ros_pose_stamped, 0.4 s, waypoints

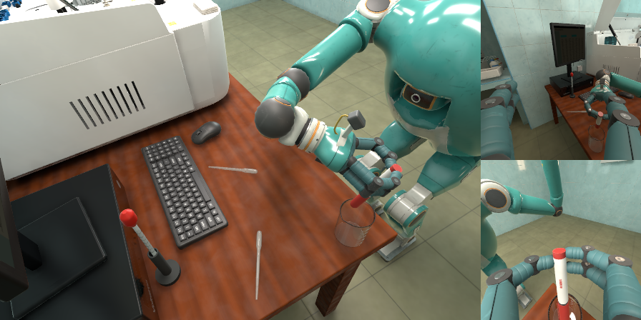R 468 190 224, -59 74 -33, 77 64 3, 11, tips 0 -16 128, 12 12 130, -12 13 130. L 418 342 404, 91 -41 -7, -42 -89 -16, 126, tips 0 75 145, 12 -74 147, -12 -74 147. Camera 811 350 611, -25 -64 -73, -88 46 -10
right_pose: {position: {x: 0.4678, y: 0.1899, z: 0.2235}, orientation: {x: -0.340, y: -0.740, z: -0.258, w: 0.519}}
right_gripper: {position: 0.0111}
right_thumb: {thumb_x: 0.0000, thumb_y: -0.0156, thumb_z: 0.1284}
right_index: {index_x: 0.0115, index_y: 0.0124, index_z: 0.1301}
right_middle: {middle_x: -0.0115, middle_y: 0.0129, middle_z: 0.1296}
left_pose: {position: {x: 0.4178, y: 0.3421, z: 0.4041}, orientation: {x: 0.700, y: -0.211, z: 0.676, w: 0.090}}
left_gripper: {position: 0.1261}
left_thumb: {thumb_x: 0.0000, thumb_y: 0.0752, thumb_z: 0.1454}
left_index: {index_x: 0.0115, index_y: -0.0741, index_z: 0.1465}
left_middle: {middle_x: -0.0115, middle_y: -0.0741, middle_z: 0.1465}

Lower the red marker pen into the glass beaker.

right_pose: {position: {x: 0.4742, y: 0.1872, z: 0.1843}, orientation: {x: -0.334, y: -0.725, z: -0.267, w: 0.541}}
right_gripper: {position: 0.0000}
right_thumb: {thumb_x: 0.0000, thumb_y: -0.0058, thumb_z: 0.1221}
right_index: {index_x: 0.0115, index_y: 0.0024, index_z: 0.1241}
right_middle: {middle_x: -0.0115, middle_y: 0.0029, middle_z: 0.1256}
left_pose: {position: {x: 0.4178, y: 0.3423, z: 0.4040}, orientation: {x: 0.700, y: -0.211, z: 0.676, w: 0.090}}
